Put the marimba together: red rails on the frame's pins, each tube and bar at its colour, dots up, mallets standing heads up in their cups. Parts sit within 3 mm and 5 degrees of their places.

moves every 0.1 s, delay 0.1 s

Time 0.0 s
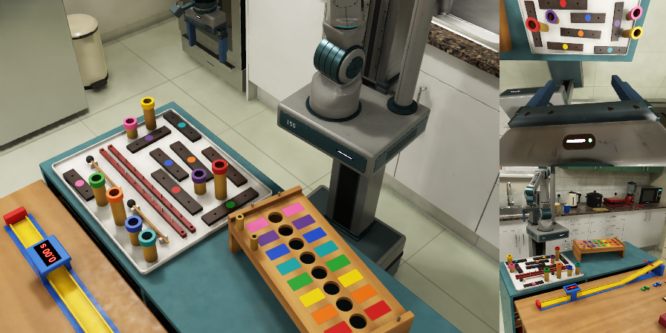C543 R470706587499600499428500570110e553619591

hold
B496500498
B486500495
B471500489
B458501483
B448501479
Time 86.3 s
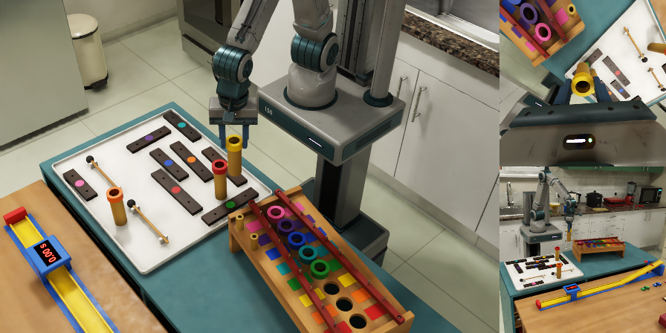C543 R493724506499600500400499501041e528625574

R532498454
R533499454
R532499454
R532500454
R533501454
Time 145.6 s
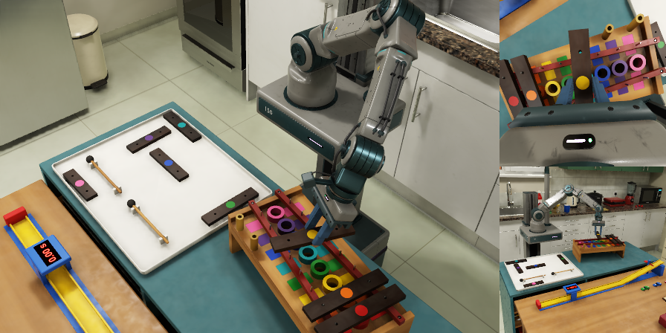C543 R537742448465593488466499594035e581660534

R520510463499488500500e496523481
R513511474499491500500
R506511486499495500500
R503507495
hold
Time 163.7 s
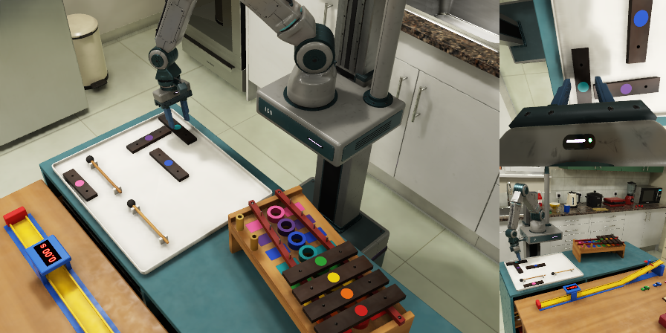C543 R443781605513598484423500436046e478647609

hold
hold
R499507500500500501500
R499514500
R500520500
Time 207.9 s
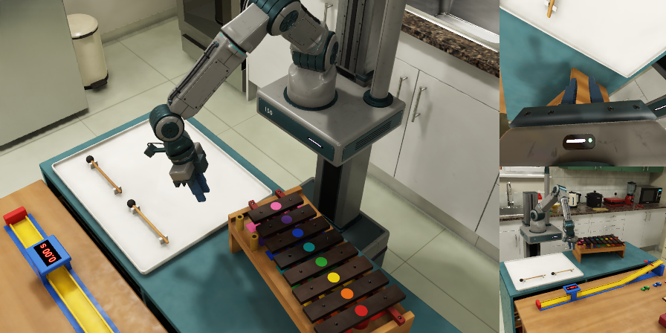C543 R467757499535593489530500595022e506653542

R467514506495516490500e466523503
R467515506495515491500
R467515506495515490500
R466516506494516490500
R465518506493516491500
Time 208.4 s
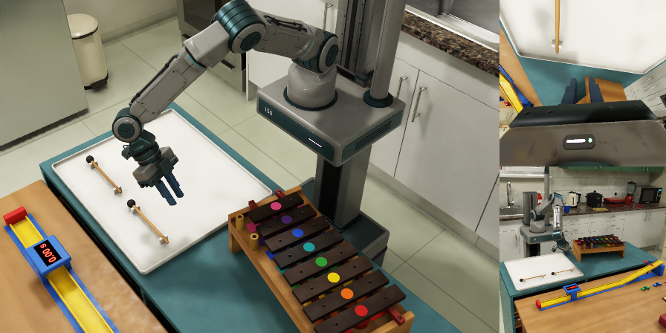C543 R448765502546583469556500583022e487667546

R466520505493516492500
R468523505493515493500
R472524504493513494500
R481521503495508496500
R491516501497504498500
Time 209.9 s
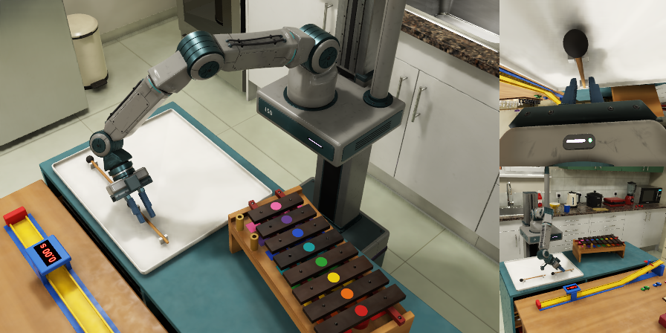C543 R430787506545570445577500564022e468690554

R500505500
hold
hold
R500500500500500500478
hold
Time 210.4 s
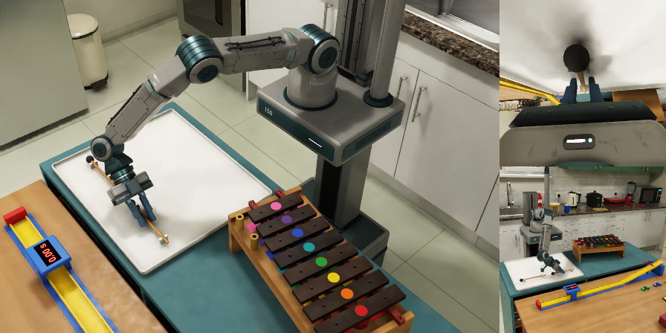C543 R430789505545570445577500564020e468691554

hold
hold
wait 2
R500491500
R501480500e507485497
R505467499502498502500
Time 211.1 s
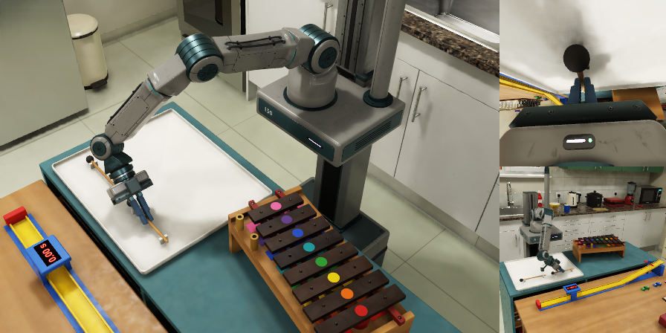C543 R430784506545570445577501564006e469688554

R509459496505497504500
R515455494508496507500
R520457493511495509500
R523461492512494511500
R524466491512493512500
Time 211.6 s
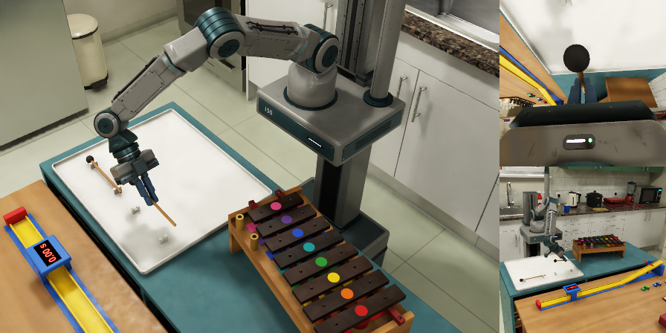C543 R439763502538583460572501569006e486665548

R524470491512493512500
R524472491512493512500
R523474491512493513500
R523476491511494513500e545482489
R523478490511494513500
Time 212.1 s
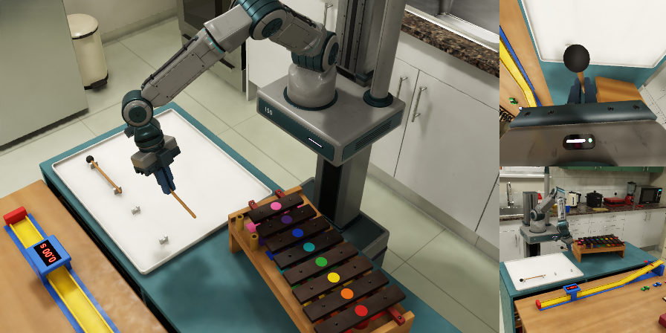C543 R452748497520596483563501578006e510651542

R523479490511493514500
R522480490510493514500
R522481490510494514500
R522482490510494514500
R523482490509493514500
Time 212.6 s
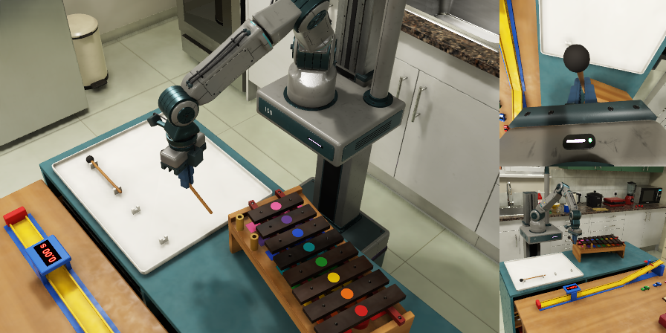C543 R464738492495600503553500585006e532646539

R523483490509493515500
R522483489509494515500
R522484488508494515500
R522485489507493515500
R522487489507493516500
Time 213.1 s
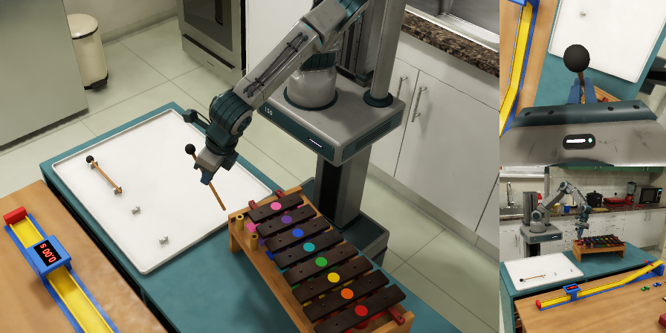C543 R476729486467593515542501591006e553646538

R522488488507494516500
R522489487507494516500
R522491489506494516500
R520494490505494515500
R518498490504495513500
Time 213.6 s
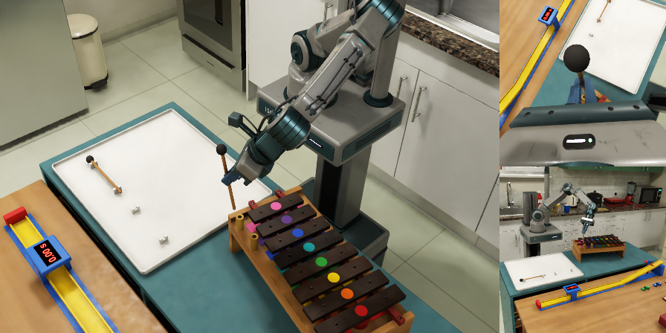C543 R488724480440577519531501595006e573653536

R512504493503496509500
R507508496502498505500
R502506499
hold
hold
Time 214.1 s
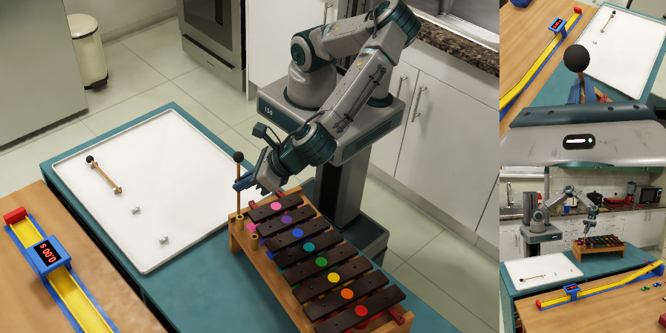C543 R492726478432571520528500596006e579657535

hold
R500501501499500500500
R501503502498500500500
R502504503497500500500
R501505503
R500505501
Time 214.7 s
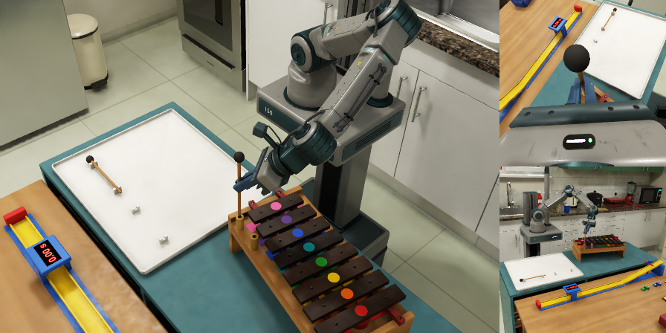C543 R492727478432571517528503596006e580657536

R500506500
R500506500
R500505500
R500505500
R499506500
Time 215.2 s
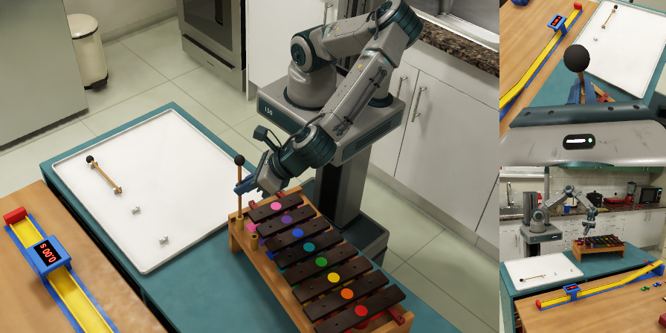C543 R492730478432571517528503596006e580658535

R499506501
R500506501
R501505500
R500505500
R499505500
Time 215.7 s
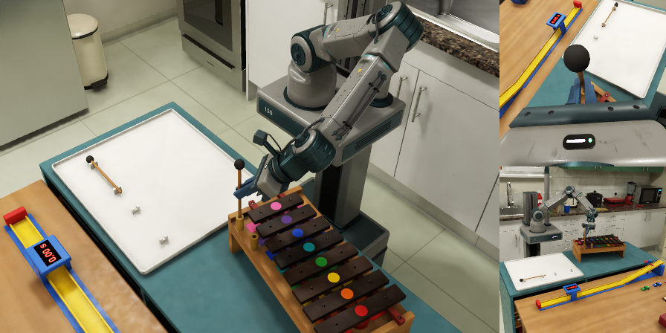C543 R492734478432571517528503596006e580660534

R500506500
R500506500
R500505500
R500505500
R500505500
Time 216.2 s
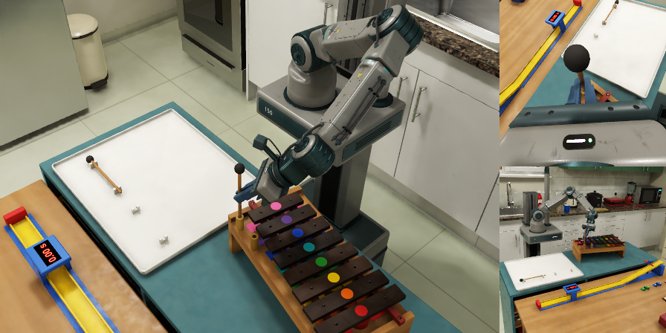C543 R492737478432571517528503596006e581661533

R500505501
R500503501
R500501500
R500500500500500499500
hold
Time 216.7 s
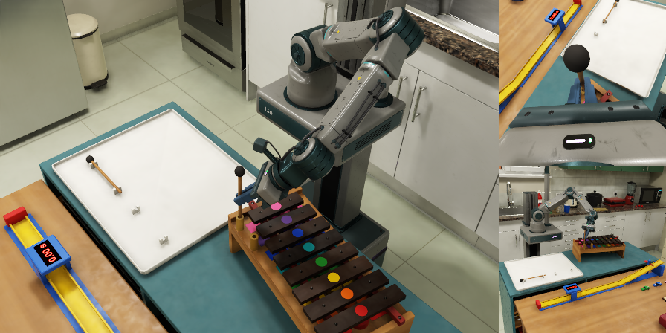C543 R492738478432571517528503596006e581662532

hold
hold
R500501501
R500503501
R500503501
hold
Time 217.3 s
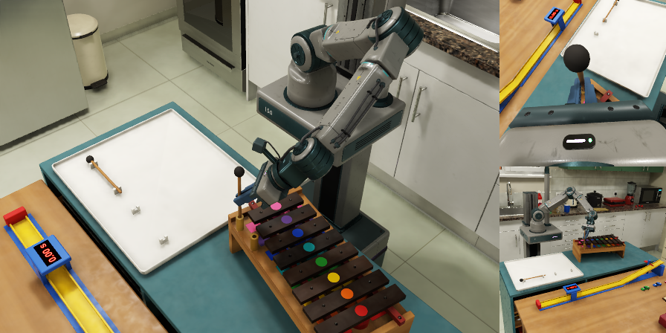C543 R492739478432572517528503596006e581662532

hold
hold
R500501501500500500514
hold
R500501500
hold
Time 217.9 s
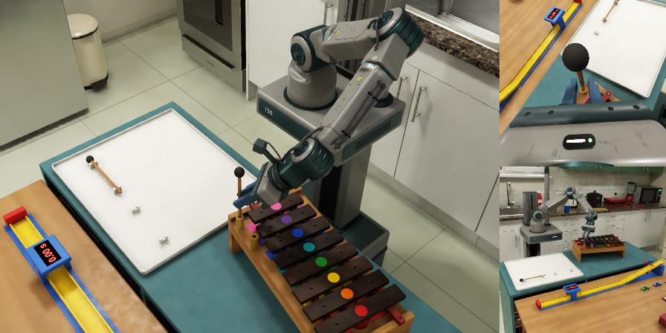C543 R492739479432572517528503596020e581662532

hold
hold
R506498499500500500514
R513497497
R519495495
R520493495500500500488
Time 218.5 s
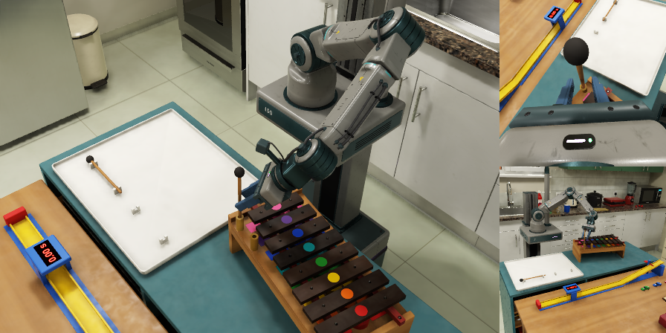C543 R496739478432572517528503596034e583662533

R513487497
R504479500e502493506
R500467500
R499456500
R496449503500501498500
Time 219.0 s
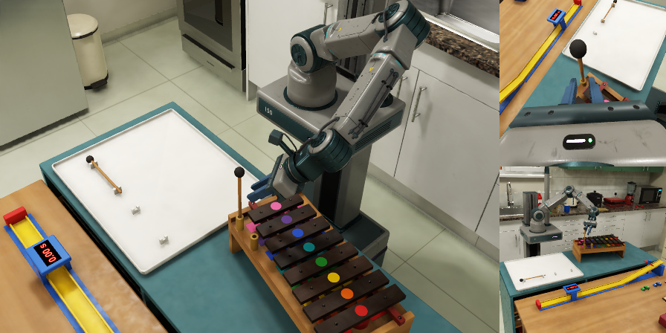C543 R501727476432572517527503596022e584656538

R491450507499502496500
R481458514498503493500
R471469520497504490500
R464483526496506487500
R460496529495507485500
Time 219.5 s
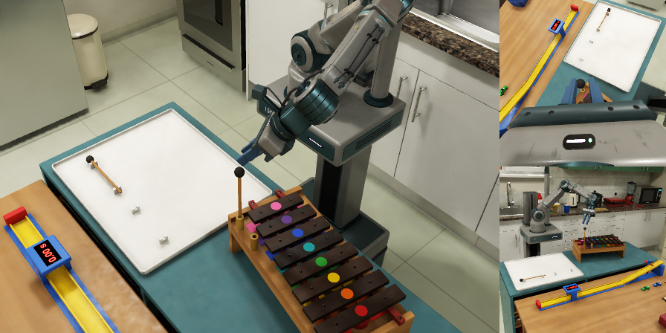C543 R491705483443580517533503594022e570642546

R460506529495506485500
R460511529494506485500
R461515528494506486500
R461518527493506486500
R463521527493506486500
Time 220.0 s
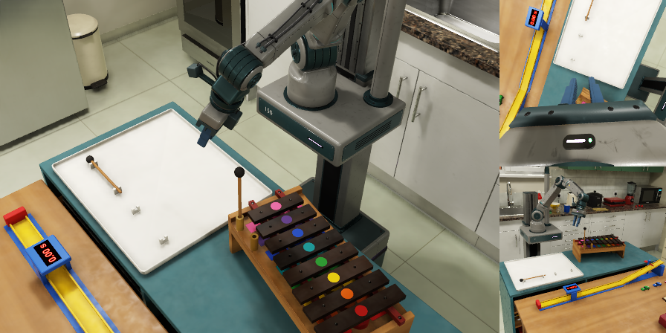C543 R470709499469594513544502590022e548635550

R463522527493506487500e462503497
R463523526493506487500
R464525524493506487500
R464525524492506488500
R465526525492506488500
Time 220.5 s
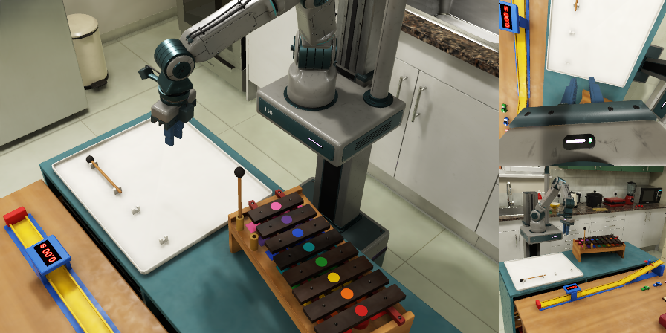C543 R450722513494600502555501584022e526639549

R465527524492506488500
R465528523492505489500
R465529523492505490500
R466529523492506490500
R466529523492506489500
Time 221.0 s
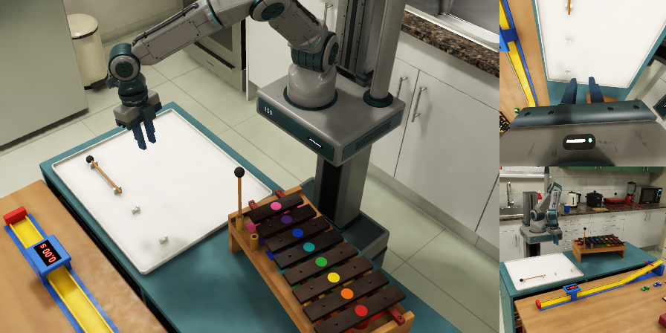C543 R429739526516598485564501577022e499650551

R466530522491505490500e450533512
R467531522491505490500e452536515
R468532521491505491500e453539519
R468533521491505491500
R468534520491506492500
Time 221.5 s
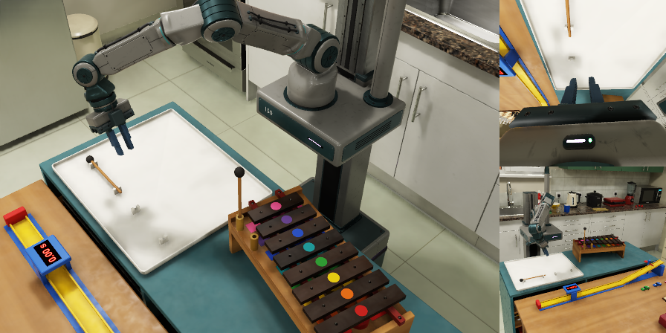C543 R411755538532589468571500571022e473670560

R469535519491505492500
R471536518492505492500
R474537516493504494500
R479534513494503496500
R488526508496502497500
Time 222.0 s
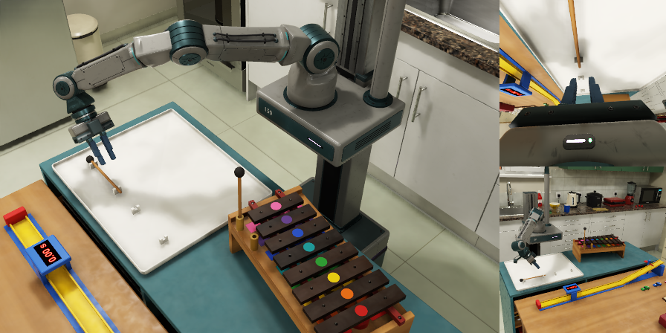C543 R397773547539580455576500565022e455699577

R494518503498502498500
R498509501
R500503500
hold
hold
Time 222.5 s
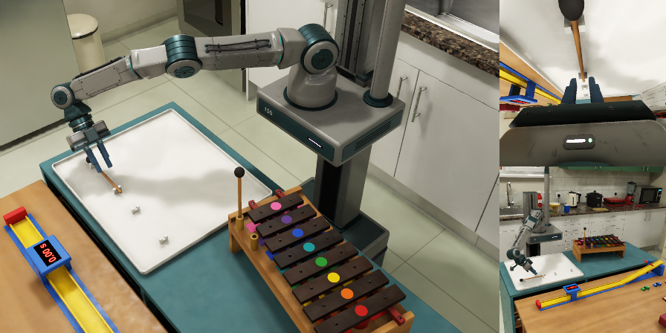C543 R394779549540578451577500564022e454705580

R500507500
R499514500499499500500
R499519500
R500519500
R500515500
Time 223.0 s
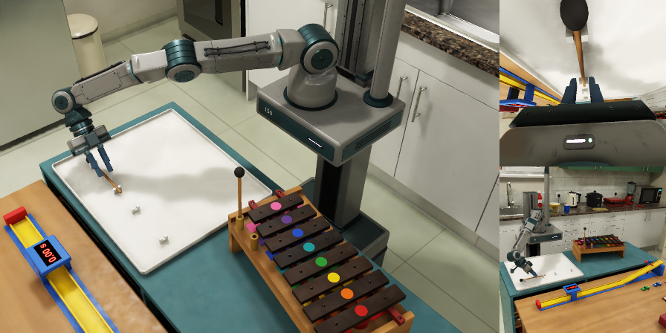C543 R394786548541577451576500564022e453712582

R500510501
R500505501
R500502500
R500500499500500501478
R500500500
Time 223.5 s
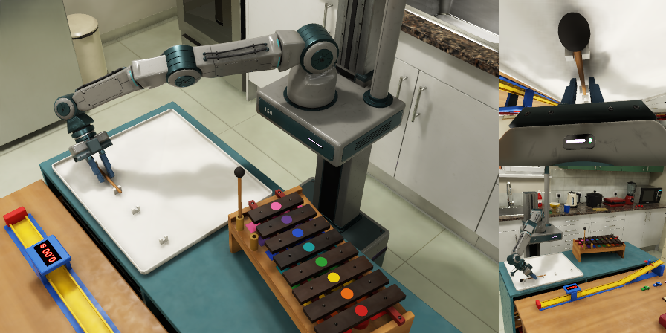C543 R394790549541577451577500564022e453714582

R500499500500500500500
hold
R500500500
hold
hold
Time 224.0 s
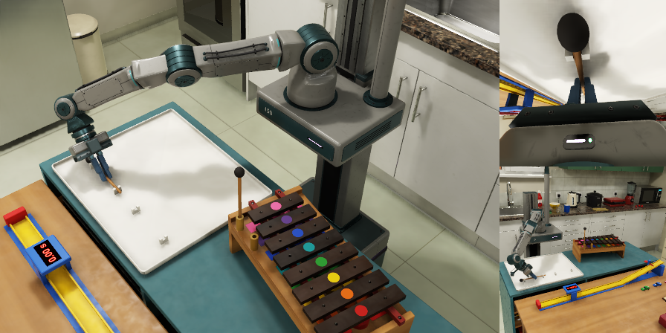C543 R394789548540577451577501564006e453714582

hold
R501490500
R502479499501500500500
R506465495502499502500
R512457491504499503500e514447474
R518453487506498505500
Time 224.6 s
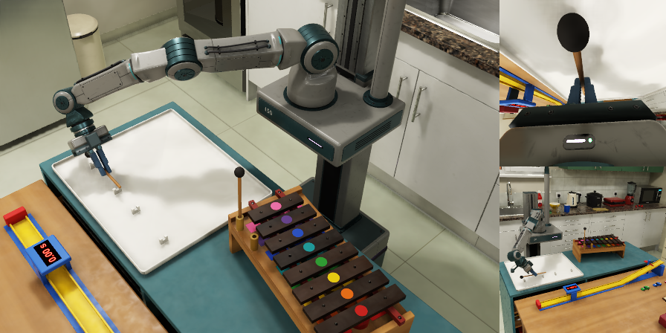C543 R397776547539580453576501565006e456698576

R521454484507498506500
R523456482508498506500
R525458481508497506500
R527459480509497507500
R527460479509497508500
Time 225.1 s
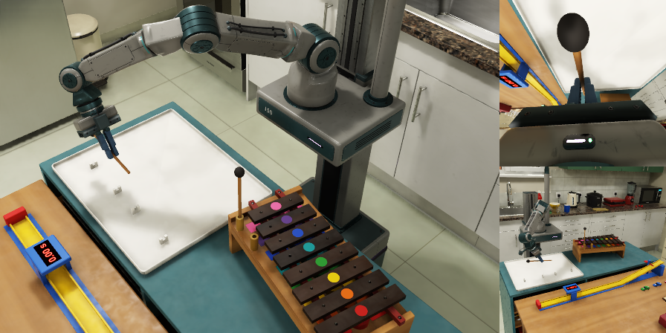C543 R410753537530590467574500568006e474669561

R528460478509497508500e544463477
R528462478509497508500e545468480
R529463477509497508500e545470484
R529463477509498508500e545473487
R529464477509498509500
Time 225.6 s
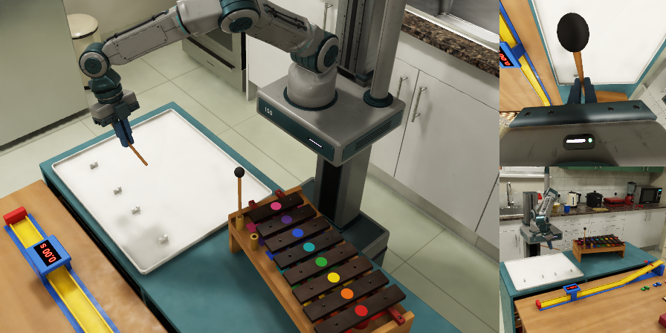C543 R424734526518597482570500571006e498650551

R530465476509497510500
R531466475509497510500
R532467475510497510500
R531468474510497510500
R532468473509497510500
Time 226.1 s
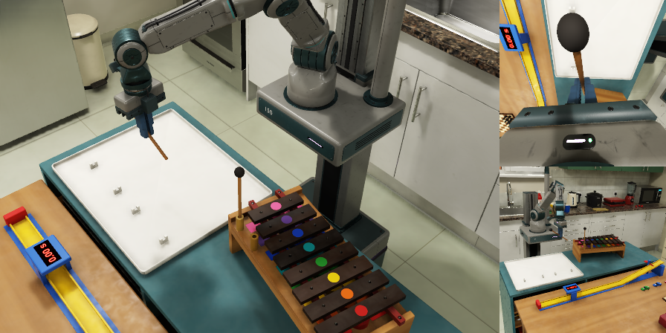C543 R440716512500600499567500574006e521641547

R533470473509497510500
R533471473510497511500e536500491
R534472472510496512500e535504489
R535474471510496512500e533506489
R536476471510497512500e531508488
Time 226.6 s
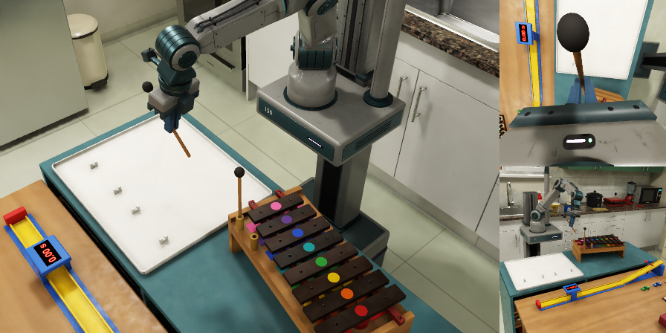C543 R459700497479596516562500579006e541641543

R536478470510497512500e529512485
R537482469510497513500
R538486468510497513500
R538493468509496514500
R538500468509496514500
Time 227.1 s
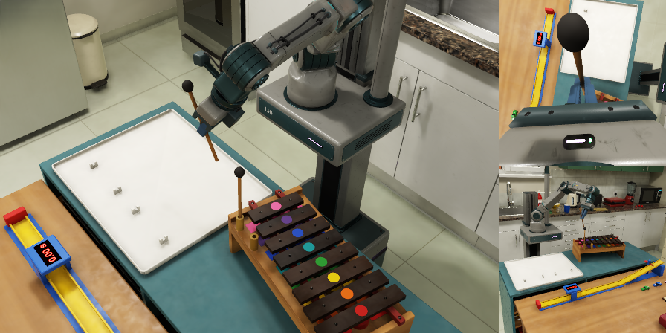C543 R479690481456584531557500582006e555650534

R537511469509497513500
R534522471508497512500
R527534476507497510500
R521542483505498508500
R514549488503498505500
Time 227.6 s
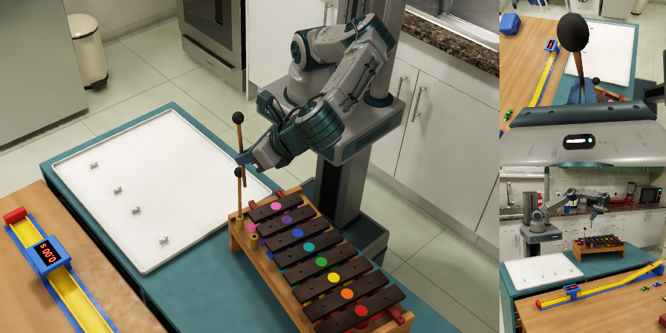C543 R497701466437567539552500585006e567667524

R509551492502499503500
R505550496
R502545499500500501500
R500534500
R500521500e505511497
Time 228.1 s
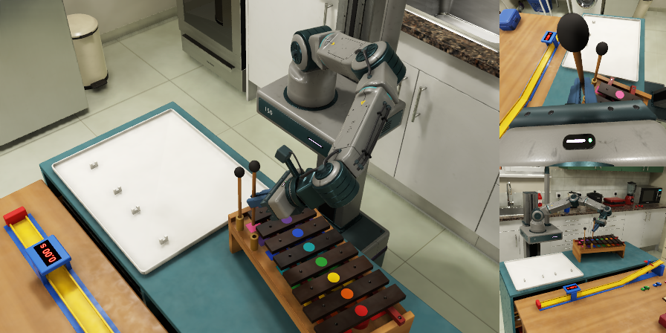C543 R500727463433562540552500586006e572678520

R500510500
hold
hold
hold
R500501501500500499500
R500503500501499497500
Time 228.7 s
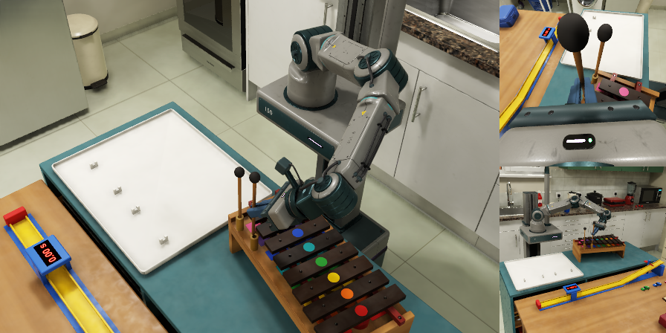C543 R500731463433563540551500586006e573680519

R500505500
R500506500
R501506500
R500505500
R500505500
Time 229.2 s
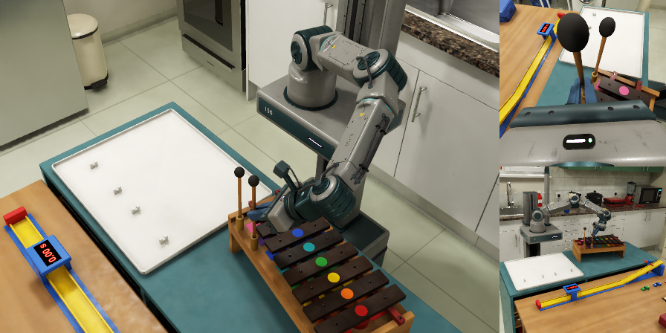C543 R501733463434564540551498586006e572680519

R500505500
R500505500
R500505500
R500505500
R500505500
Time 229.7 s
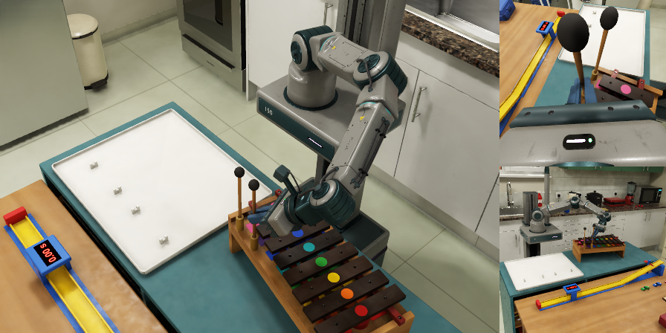C543 R501736462434564540551498586006e572682518

R499506501
R500506501
R500505500
R500505500
R500505500
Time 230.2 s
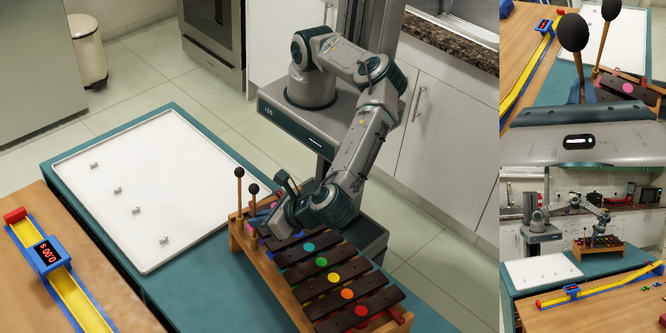C543 R501739462434564540551498586006e573683518

R500505500
R500505500
R500506500
R500504500
R500502500
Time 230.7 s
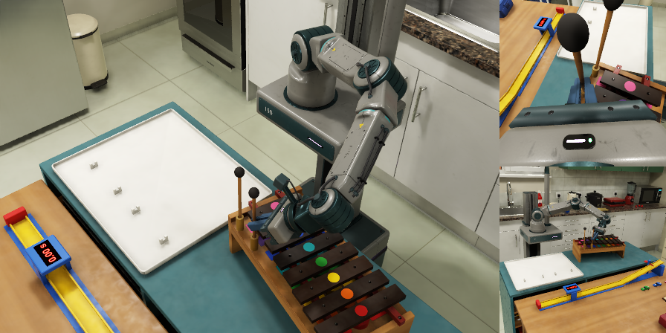C543 R501742463434564540551498586006e573684517

hold
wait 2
R499501500
R499502500500500499500
R499502500
R499502500
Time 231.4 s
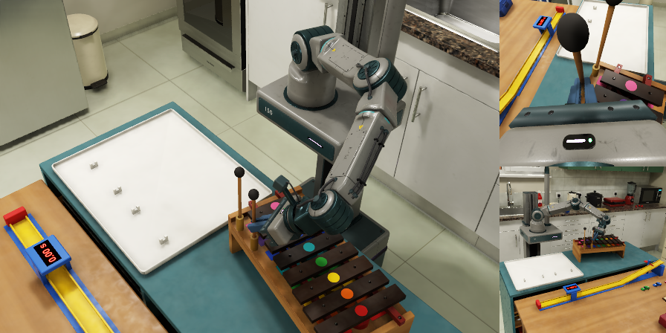C543 R501743462435564540551497586006e572685517

R500502500
hold
hold
R500502500500501500514
hold
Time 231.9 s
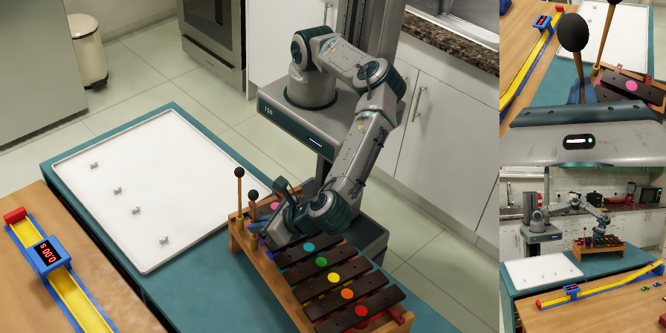C543 R501743462435564541551497586020e572685517

R499501500500500500500
hold
hold
hold
R506498497500500500514
R512496493
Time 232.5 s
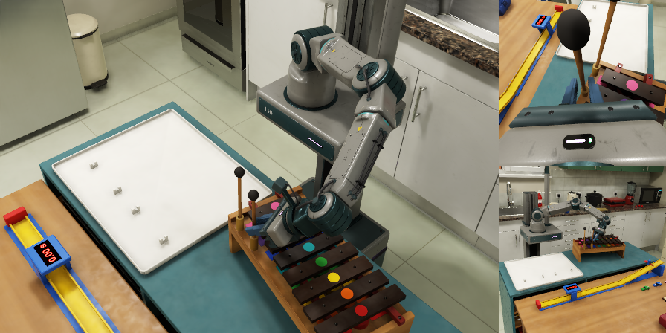C543 R501744462435564541551497586020e572685517

R516495490
R517493489
R513482492
R508470495
R505462497
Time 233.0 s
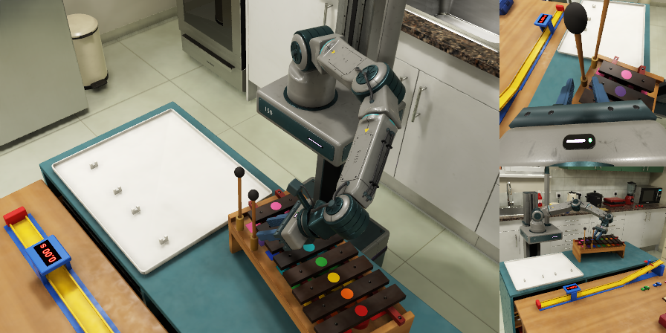C543 R508737457435564541551497586034e571685517

R505461497
R505467497
R503476498
R501486499
R500493500
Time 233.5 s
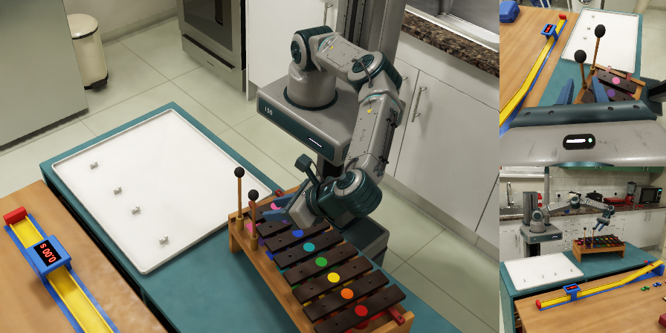C543 R511721456435564540551497586034e569680518

R500497500
hold
hold
hold
R500500501
hold
